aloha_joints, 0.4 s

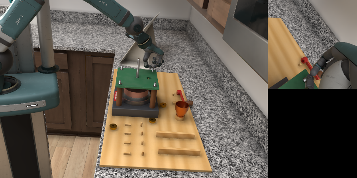R joints -92 29 95 18 0, 21 626 1083, 0 0 -100, -4 100 0, 3, tips 18 33 107, 18 58 108, 7 44 64. Torso joints 700. Base. Camera 980 180 1556, -82 31 -49, 31 95 8
[-1.610, 0.512, 1.661, 0.319, -0.005, 0.03, 0.018, 0.033, 0.107, 0.018, 0.058, 0.108, 0.007, 0.044, 0.064, 0.700, 0.000, 0.000, 0.000]

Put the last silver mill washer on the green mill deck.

[-1.610, 0.522, 1.648, 0.323, -0.005, 0.00, 0.018, 0.037, 0.105, 0.019, 0.055, 0.107, 0.007, 0.045, 0.064, 0.700, 0.000, 0.000, 0.000]
